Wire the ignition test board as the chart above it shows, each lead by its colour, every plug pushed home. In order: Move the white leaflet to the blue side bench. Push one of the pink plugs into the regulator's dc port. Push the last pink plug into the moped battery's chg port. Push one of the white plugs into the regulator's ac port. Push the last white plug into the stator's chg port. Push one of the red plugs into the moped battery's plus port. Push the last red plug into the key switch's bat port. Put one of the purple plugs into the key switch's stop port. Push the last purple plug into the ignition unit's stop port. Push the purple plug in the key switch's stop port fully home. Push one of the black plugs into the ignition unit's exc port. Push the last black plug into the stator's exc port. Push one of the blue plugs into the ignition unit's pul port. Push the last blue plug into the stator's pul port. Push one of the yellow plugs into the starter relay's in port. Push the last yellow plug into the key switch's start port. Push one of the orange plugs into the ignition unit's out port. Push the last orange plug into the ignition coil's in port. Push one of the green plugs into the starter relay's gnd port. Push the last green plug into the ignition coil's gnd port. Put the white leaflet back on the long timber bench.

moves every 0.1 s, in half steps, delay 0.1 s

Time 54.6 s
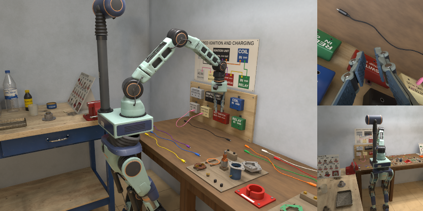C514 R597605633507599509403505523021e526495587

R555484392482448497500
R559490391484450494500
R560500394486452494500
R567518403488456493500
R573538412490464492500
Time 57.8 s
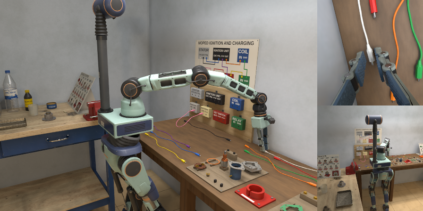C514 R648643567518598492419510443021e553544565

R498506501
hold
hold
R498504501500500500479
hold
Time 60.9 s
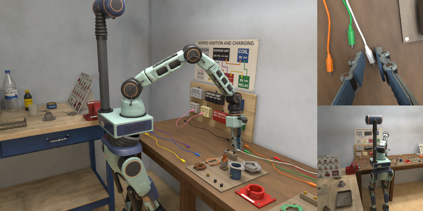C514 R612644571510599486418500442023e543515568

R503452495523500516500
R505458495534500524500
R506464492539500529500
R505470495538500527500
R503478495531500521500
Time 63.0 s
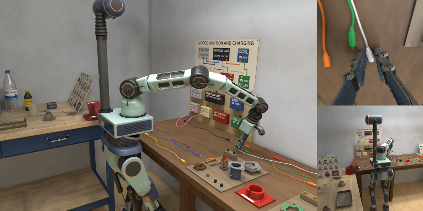C514 R613644570476594525428500431020e550542548

hold
hold
R501506498
R501502498
hold
R501504498
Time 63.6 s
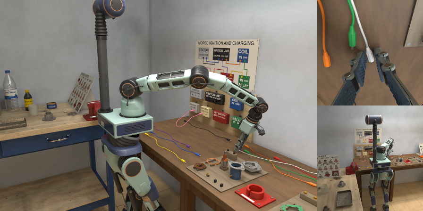C514 R613644570476594525428500431020e550542548

R501504498500500500480
hold
R501504498
hold
hold
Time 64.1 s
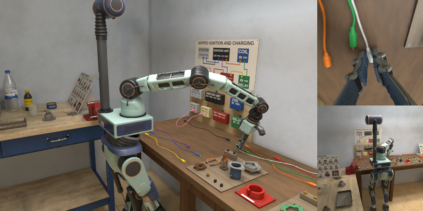C514 R614644569476594525428500430011e550543548

hold
R497476503500502500500
R492448515500506500500
R480430549500514500500
R464436582500522500500
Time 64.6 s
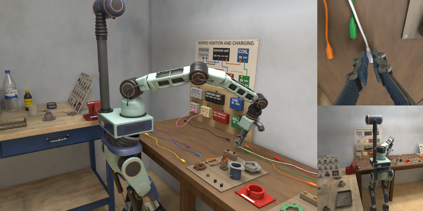C514 R612637572478594525426500433011e549538547

R456450603500528500500
R451464609500530500500
R450474613501534502500
R450478613501536502500
R450478613502536499500
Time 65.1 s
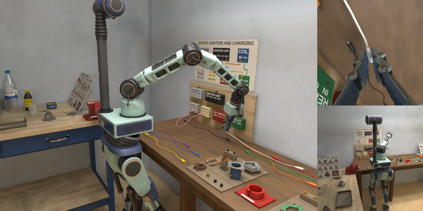C514 R600626600485594530410500457011e541515554

R450476613502534499500
R450476613500534500500
R451478611500536500500
R451478611500536500500
R452478613501536502500
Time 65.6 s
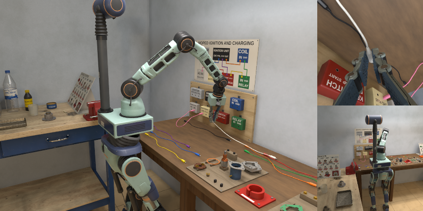C514 R588621628496594533401501485011e532500569

R450482613500538500500
R448486614502540499500
R446490612502544499500
R445496608500548500500
R441502609500550500500
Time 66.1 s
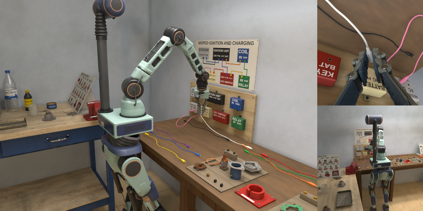C514 R572617661509594532404500527011e521492591

R439506610500552500500
R442510605499552498500
R441512603499550498500
R443512601501550498500
R444510598501548498500
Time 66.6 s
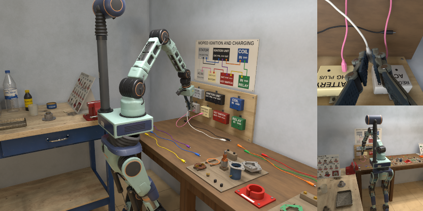C514 R557619690522594524427500568011e501494621

R453508579499538498500
R464508558500528500500
R482506532502516499500
R494502510502506499500
hold
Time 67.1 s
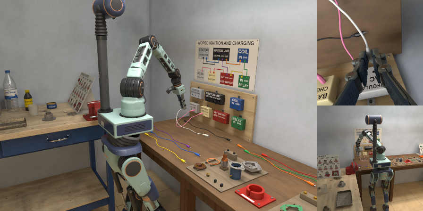C514 R547621706529594517448501585011e484503639

hold
hold
hold
R516508504
R529516509
R535518513
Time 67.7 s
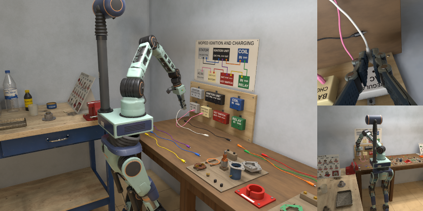C514 R547621706529594517448500585011e485503639

R531512514
R524506512
R520502511
R515500508
R510500506
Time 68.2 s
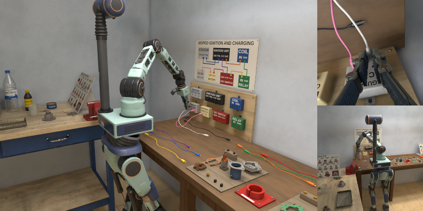C514 R556625709529594517448500585011e490509641

R510500506
R510498508
R512500507
hold
hold
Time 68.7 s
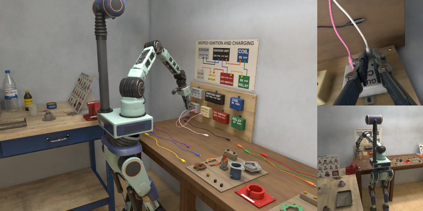C514 R557625710528595516448500585011e492510642

R500500500
R490498494
R488496493
R490494494
hold
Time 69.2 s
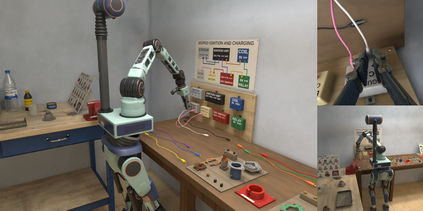C514 R555624709529594518448500585011e490508641

hold
hold
R502500501
R505500503
R507500504
R508500506
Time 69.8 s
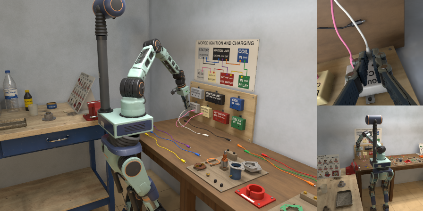C514 R556624709529594517448500585011e490508641

R510500506
R510500506
hold
hold
hold
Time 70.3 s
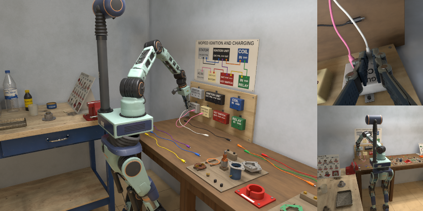C514 R557624710528594517448500585011e491510642

R508500506
R513500509
R518500512
R520500513
R520500513
R515500510
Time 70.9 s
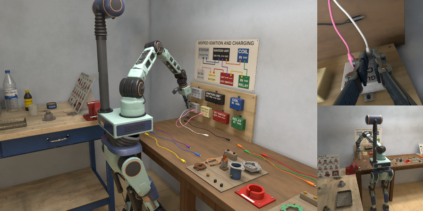C514 R558624711527595516448501585011e493511642

R505500505
R498500501
R496500499
R495500497
R495498497
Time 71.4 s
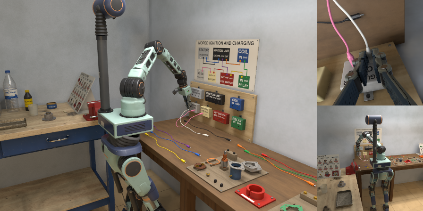C514 R559624711529594517448500585011e492510642

hold
hold
R495498497498500501510
hold
hold
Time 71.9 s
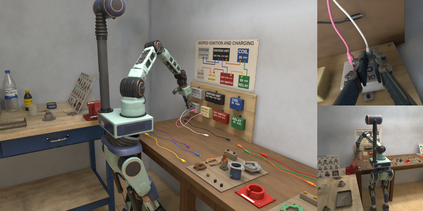C514 R559624711529594517448500585016e492510642

R500500500
R496488495
R488462487500502500500
R499442465500508500500
R528440436501520502500
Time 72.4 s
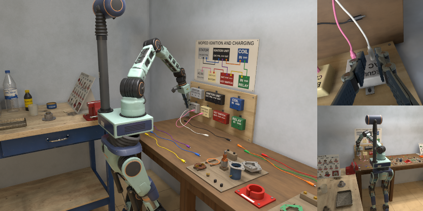C514 R557618709529594517449500586021e490507640

R552460411501532502500
R561486396499542502500
R552508386499550502500
R536522382499554502500
R526528377499556502500
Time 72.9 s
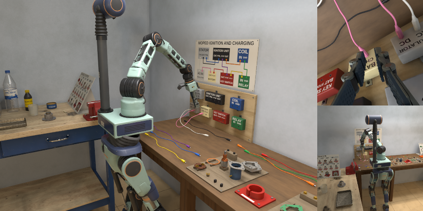C514 R570613682531595506483499599021e491499632

R520528376499558502500
R518530377499558502500
R518530377499558502500e510510506
R518530377499558502500e516512506
R516528384501556502500e523512502
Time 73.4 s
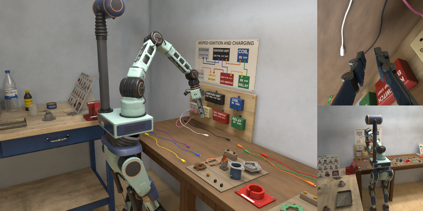C514 R575621649527596490537500593021e492499632

R514524399501548502500e527512499
R510520423501536502500
R506512453501522502500
hold
R501500496
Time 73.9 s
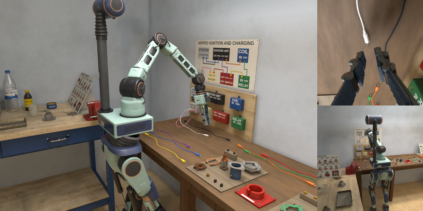C514 R578626628521596482566500575021e498501631

hold
hold
R499518502
R497540503
R494560502498502501500
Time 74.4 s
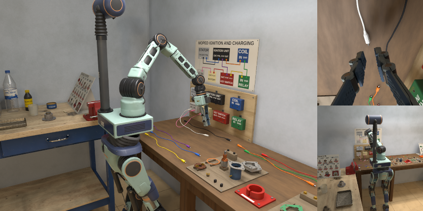C514 R578629628521596482566500576021e499502631

R494570502
R498562501
R500544500
R500528500
R499520502
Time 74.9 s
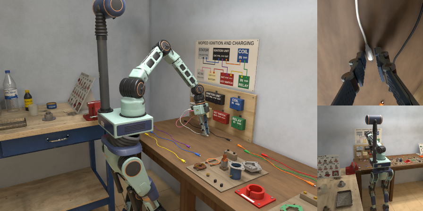C514 R577644628520596481566501575021e504511636

hold
R500508500
R500508500500500500490
R500508500500500500490
R500508500500500500490
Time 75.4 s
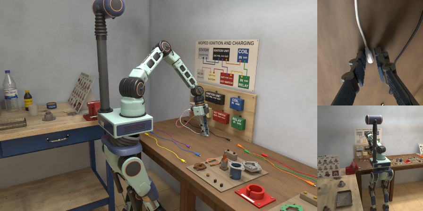C514 R577645628521596481566500575020e505512637

R498506499500500500492
R498506499500500500494
R498506499500500500494
R498506499501500502494
hold
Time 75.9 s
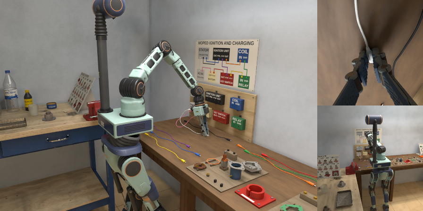C514 R577645628521596482566499575011e505512636

R498506499498500501500
hold
hold
R498476501
R496446507501494502500
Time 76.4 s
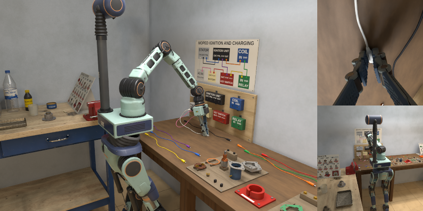C514 R577645628521596481566500575011e505512637

R489418534500476500500
R478412558498456501500
R473426574498444501500
R473444582500438500500
R471456585501436502500
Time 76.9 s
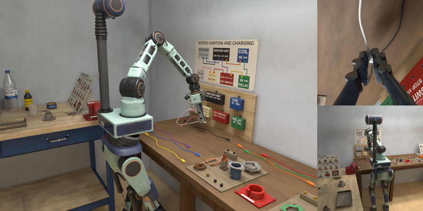C514 R572625642526596490537500593011e494498630

R468456588499436502500
R467452592500438500500
R465450599500440500500
R462446604501448502500
R459444607501458502500
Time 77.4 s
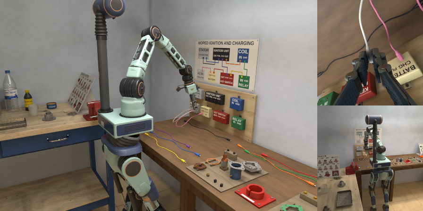C514 R563612666527596505479501598011e489490623

R457442609500466500500
R459444607500474500500
R461448602502480501500
R466450594502482501500
R471460576500486500500
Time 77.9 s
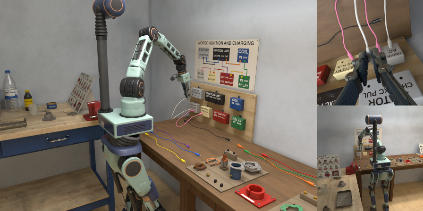C514 R552597695524596512454500589011e485490625

R477472554500490500500
R489486528502494499500
R498494509
hold
hold
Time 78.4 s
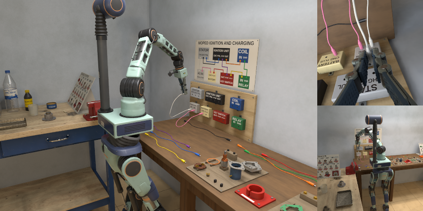C514 R548591705524596514448500585011e484493628

hold
hold
hold
hold
R513510503
